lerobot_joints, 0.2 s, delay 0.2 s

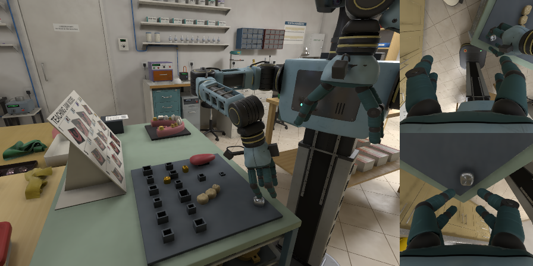R joints 88 32 -95 103 -78 70 44, 412 -10 71, -14 31 -94, -91 -40 1, 37, tips 18 -27 131, 19 27 131, -19 26 131, -19 -27 131. L joints 99 34 -67 106 -74 115 -13, 398 107 280, 0 0 -100, 0 -100 0, 112, tips 19 66 131, 19 -66 131, -19 -66 131, -19 66 131. Torso joints 711. Base. Camera 868 197 418, -64 -67 -37, -72 69 0
{"right_j1.pos": 88.4, "right_j2.pos": 31.8, "right_j3.pos": -95.1, "right_j4.pos": 103.1, "right_j5.pos": -78.4, "right_j6.pos": 70.2, "right_j7.pos": 44.5, "right_grip.pos": 33, "right_thumb_x.pos": 18.4, "right_thumb_y.pos": -26.6, "right_thumb_z.pos": 131.2, "right_index_x.pos": 18.6, "right_index_y.pos": 26.7, "right_index_z.pos": 131.3, "right_middle_x.pos": -18.6, "right_middle_y.pos": 26.3, "right_middle_z.pos": 131.0, "right_ring_x.pos": -18.6, "right_ring_y.pos": -26.6, "right_ring_z.pos": 131.0, "left_j1.pos": 98.7, "left_j2.pos": 33.8, "left_j3.pos": -66.6, "left_j4.pos": 106.1, "left_j5.pos": -74.0, "left_j6.pos": 114.6, "left_j7.pos": -12.7, "left_grip.pos": 100, "left_thumb_x.pos": 18.6, "left_thumb_y.pos": 66.1, "left_thumb_z.pos": 131.0, "left_index_x.pos": 18.6, "left_index_y.pos": -66.1, "left_index_z.pos": 131.0, "left_middle_x.pos": -18.6, "left_middle_y.pos": -66.1, "left_middle_z.pos": 131.0, "left_ring_x.pos": -18.6, "left_ring_y.pos": 66.2, "left_ring_z.pos": 131.0, "t1.pos": 711.5, "forward.pos": 0.0, "left.pos": 0.0, "turn_left.pos": 0.0}

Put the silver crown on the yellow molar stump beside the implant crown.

{"right_j1.pos": 87.7, "right_j2.pos": 32.0, "right_j3.pos": -95.7, "right_j4.pos": 103.1, "right_j5.pos": -79.3, "right_j6.pos": 69.3, "right_j7.pos": 44.3, "right_grip.pos": 33, "right_thumb_x.pos": 18.4, "right_thumb_y.pos": -27.1, "right_thumb_z.pos": 131.2, "right_index_x.pos": 18.6, "right_index_y.pos": 26.6, "right_index_z.pos": 131.2, "right_middle_x.pos": -18.6, "right_middle_y.pos": 26.2, "right_middle_z.pos": 131.0, "right_ring_x.pos": -18.6, "right_ring_y.pos": -26.4, "right_ring_z.pos": 131.0, "left_j1.pos": 98.7, "left_j2.pos": 33.8, "left_j3.pos": -66.6, "left_j4.pos": 106.1, "left_j5.pos": -74.0, "left_j6.pos": 114.6, "left_j7.pos": -12.7, "left_grip.pos": 100, "left_thumb_x.pos": 18.6, "left_thumb_y.pos": 66.1, "left_thumb_z.pos": 131.0, "left_index_x.pos": 18.6, "left_index_y.pos": -66.1, "left_index_z.pos": 131.0, "left_middle_x.pos": -18.6, "left_middle_y.pos": -66.1, "left_middle_z.pos": 131.0, "left_ring_x.pos": -18.6, "left_ring_y.pos": 66.2, "left_ring_z.pos": 131.0, "t1.pos": 711.4, "forward.pos": 0.1, "left.pos": 0.0, "turn_left.pos": 0.0}
